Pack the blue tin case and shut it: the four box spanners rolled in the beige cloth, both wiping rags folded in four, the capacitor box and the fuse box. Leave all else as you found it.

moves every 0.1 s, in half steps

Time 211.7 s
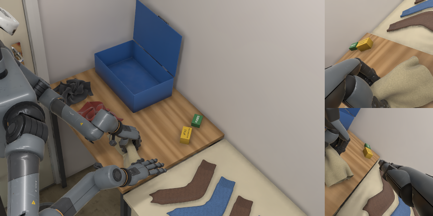C545 R499839486516598514575479563029t558603574i534644595m506653602r478644597e424773394 L489855539500600500408500460016t517471623i525439624m506438624r486433620e390815579

L500488500t501491498i499507498m500504499
L500490500t500491498i500506498m500504499
L500490500t500491498
L500492500t501491498i500506499r500501500
Lt501489497i499507498m500504498
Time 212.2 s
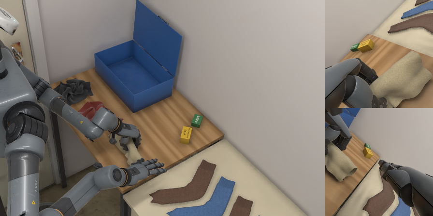C545 R499839486516598514575479563029t558603574i534644595m506653602r478644597e424773394 L489852539500600500408500460011t517468622i525442624m506439624r486434620e390814579

Lt501488497i499508498m500505499
Lt502487496i499509497m500506498r500501500
Lt502486496
Li499509497m500506498r500501500
L498496500r500501500
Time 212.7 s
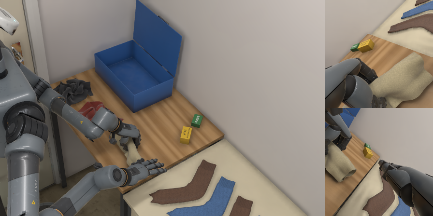C545 R499839486516598514575479563029t558603574i534644595m506653602r478644597e424773394 L489852539500600500408500460009t517467622i525442624m506440625r486435620e390814579

L498494500
L500490500t502486496i499510497r500501500
L500486500r500501500
L500484500
L500484502m500506497r500501500
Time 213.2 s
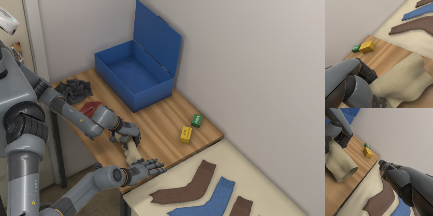C545 R499839486516598514575479563029t558603574i534644595m506653602r478644597e424773394 L489850539500600500408500460009t516467622i524442624m506440625r486436621e391814580

L500482500t502485495i499510496r500502500
L500482500
L500482500m500506498
L500484500r500502499
L500484500
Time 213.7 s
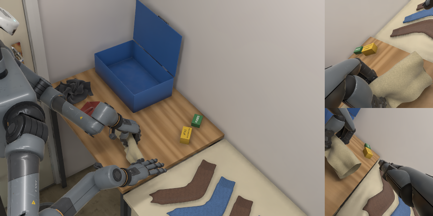C545 R499839486516598514575479563029t558603574i534644595m506653602r478644597e424773394 L489845539500600500408500460003t517464622i524445623m506443624r486437620e392814580

L500484500
L498484500r500501500
L500486500i499507498m500503499
L500492500
Lm500503499r500501500
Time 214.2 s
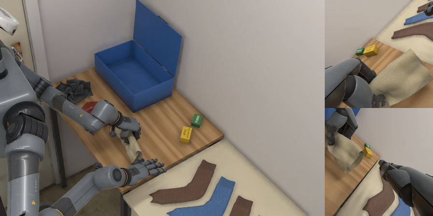C545 R499839486516598514575479563029t558603574i534644595m506653602r478644597e424773394 L489842539500600500408500460000t517462621i524446623m506445624r486438620e392813580

Lt502489497i499508498m500504499
hold
Li499509497r500502500
Lt502488496m500504498
L500496500t502487496i499510496
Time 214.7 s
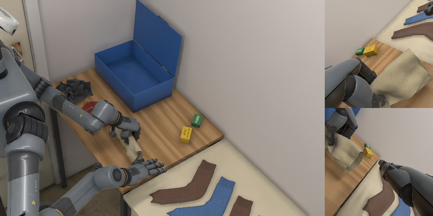C545 R499839486516598514575479563029t558603574i534644595m506653602r478644597e424773394 L489843539500600500408500460000t517462622i524446624m506446624r486438621e392813580

L500488502m500504498r500502499
L502478502504500503500r500503499
L503470505506500503500
L503462505506498501500r500502499e523486508
L503458507508498501500m500504498e529476519
